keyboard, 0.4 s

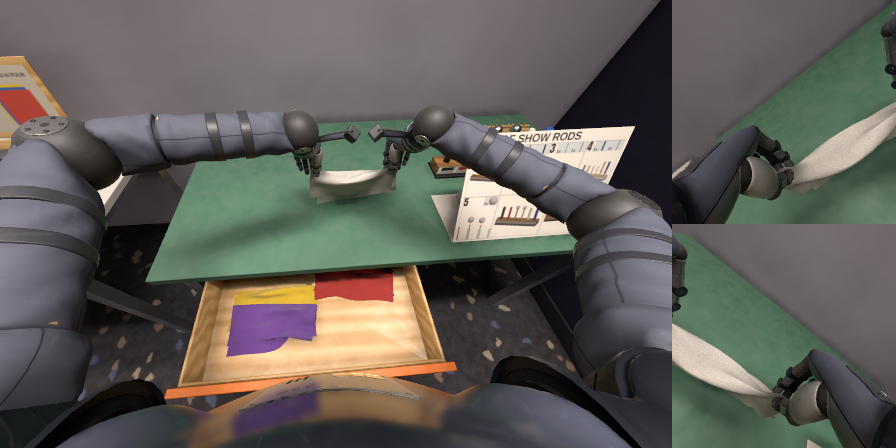R 152 426 506, -3 100 3, -8 -3 100, 0, tips 16 37 124, 23 52 126, 5 52 126, -12 47 122, -27 49 109. L -55 426 489, 3 100 4, 8 3 -100, 0, tips 16 -42 123, 22 -55 126, 4 -55 125, -12 -49 122, -27 -51 109. Base. Head -3 54. Camera 1380, 0 81 58, 100 0 0

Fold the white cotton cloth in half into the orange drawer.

R> a2 r5 s7 x1 L> a1 r5 s6
